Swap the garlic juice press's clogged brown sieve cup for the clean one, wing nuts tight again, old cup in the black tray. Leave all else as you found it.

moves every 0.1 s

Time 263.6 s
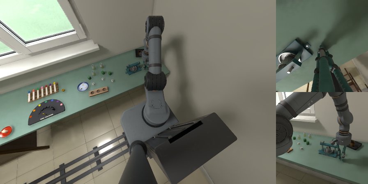C564 R521693418499600500586500552016e522571383

R498482500
R494471501
R489463502
R481460504
R474462505
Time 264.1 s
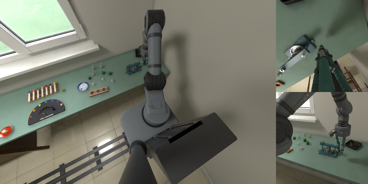C564 R516677419499600501586500552016e519562377

R467469506
R465478507
R471493506
R481504504500499500500
R491506502
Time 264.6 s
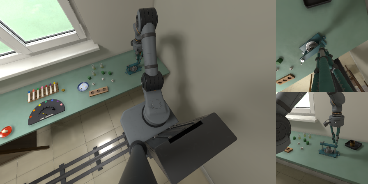C564 R502668422500600500585500552016e509560375

hold
hold
hold
hold
R501502500500501500500
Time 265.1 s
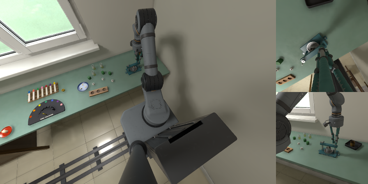C564 R501669422500600500585500552016e509561375

R501504499
R500505499
R500505500
R500505500
R500500500
